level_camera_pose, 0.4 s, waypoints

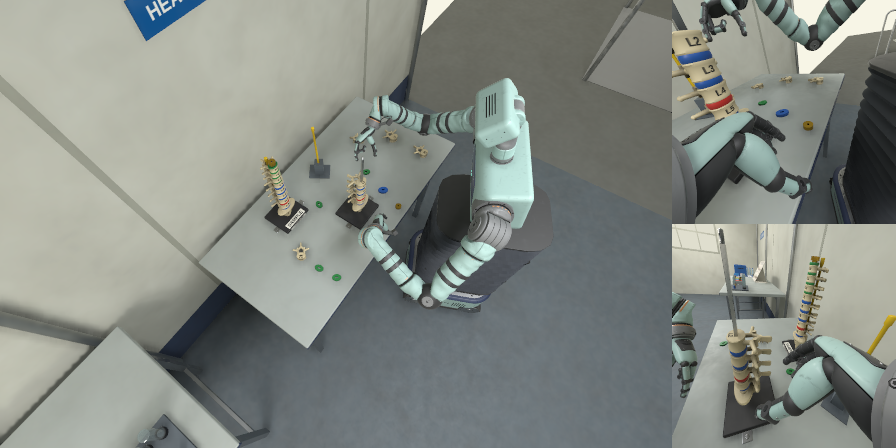R 79 1112 887, 16 78 -60, -96 -1 -28, 44, tips 12 1 104, 12 77 106, 6 37 62. L 168 1262 649, 55 82 15, 24 1 -97, 41, tips 13 -3 104, 13 -76 106, 5 -36 62. Base. Camera 2056, -3 89 46, 100 4 0
R520778472516578440404499472044t500500500i500500500m500500500 L542815412555582515524501403041t500500500i500500500m500500500 B500500500

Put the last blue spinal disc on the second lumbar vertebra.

R538815478510573432401500486044t500501500 L542815412555582515524501403040t501499500
